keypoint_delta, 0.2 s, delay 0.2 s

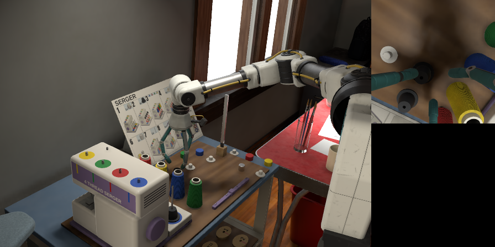R 9 793 1282, 0 100 -1, -61 -1 -79, 55, tips 0 -33 199, 29 17 199, -29 17 199. Base. Camera 1668, 2 44 90, 100 -4 0

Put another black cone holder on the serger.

R494535524496500498502501505t500501500i500500500m500500500 B500500500
